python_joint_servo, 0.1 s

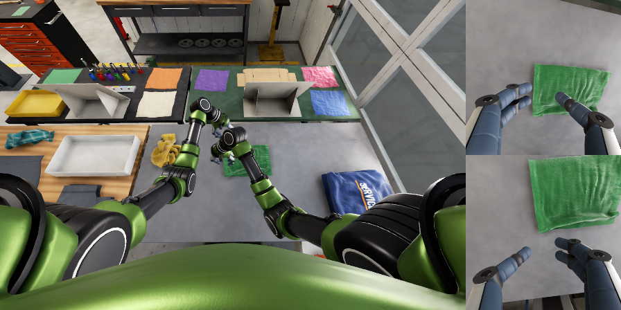R joints -29 9 100 31 -91 123, 456 42 980, 1 -7 -100, 4 -100 7, 36, tips 0 -27 145, 12 26 146, -12 26 147. L joints -8 28 71 45 -88 103, 629 46 981, 1 -11 -99, 4 -99 11, 36, tips 0 27 145, 12 -26 146, -12 -26 146. Torso joints 753. Base. Head 0 62. Camera 91 -7 1740, 47 0 -88, 0 -100 0
right.servo_j([-0.512, 0.162, 1.741, 0.543, -1.581, 2.141])
right.gripper.move(0.036)
right.move_thumb(0.000, -0.027, 0.145)
right.move_index(0.012, 0.026, 0.146)
right.move_middle(-0.012, 0.026, 0.147)
left.servo_j([-0.139, 0.480, 1.241, 0.791, -1.540, 1.804])
left.gripper.move(0.036)
left.move_thumb(0.000, 0.027, 0.145)
left.move_index(0.012, -0.026, 0.146)
left.move_middle(-0.012, -0.026, 0.146)
torso.move(0.753)
base.move(0.000, 0.000, 0.000)
head.move(-0.001, 1.083)

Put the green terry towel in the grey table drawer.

right.servo_j([-0.513, 0.173, 1.724, 0.543, -1.577, 2.139])
left.servo_j([-0.134, 0.490, 1.220, 0.794, -1.536, 1.795])
base.move(0.000, -0.001, 0.000)
head.move(0.002, 1.083)
